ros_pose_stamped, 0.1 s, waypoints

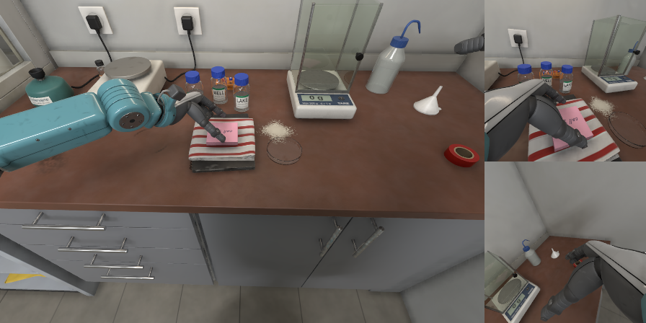R 460 -308 1196, 76 27 -58, 20 -96 -18, 96, tips 15 -12 123, 21 106 124, 4 106 125. L 605 67 963, 3 -72 -69, -100 -4 0, 54, tips 17 0 126, 15 -93 127, 6 -44 64. Camera 168 2 1309, 67 2 -74, 3 -100 0
right_pose: {position: {x: 0.4602, y: -0.3082, z: 1.1959}, orientation: {x: -0.889, y: -0.051, z: -0.438, w: 0.128}}
right_gripper: {position: 0.0960}
right_thumb: {thumb_x: 0.0150, thumb_y: -0.0120, thumb_z: 0.1231}
right_index: {index_x: 0.0212, index_y: 0.1056, index_z: 0.1243}
right_middle: {middle_x: 0.0040, middle_y: 0.1063, middle_z: 0.1253}
left_pose: {position: {x: 0.6050, y: 0.0668, z: 0.9631}, orientation: {x: 0.665, y: -0.636, z: 0.283, w: 0.270}}
left_gripper: {position: 0.0539}
left_thumb: {thumb_x: 0.0169, thumb_y: 0.0004, thumb_z: 0.1262}
left_index: {index_x: 0.0153, index_y: -0.0926, index_z: 0.1273}
left_middle: {middle_x: 0.0063, middle_y: -0.0444, middle_z: 0.0635}

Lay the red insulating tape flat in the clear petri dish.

right_pose: {position: {x: 0.4602, y: -0.3081, z: 1.1960}, orientation: {x: -0.888, y: -0.051, z: -0.438, w: 0.128}}
left_pose: {position: {x: 0.6046, y: 0.0666, z: 0.9710}, orientation: {x: 0.661, y: -0.641, z: 0.280, w: 0.272}}
left_gripper: {position: 0.0609}
left_thumb: {thumb_x: 0.0158, thumb_y: 0.0073, thumb_z: 0.1244}
left_index: {index_x: 0.0153, index_y: -0.1008, index_z: 0.1253}
left_middle: {middle_x: 0.0063, middle_y: -0.0434, middle_z: 0.0692}
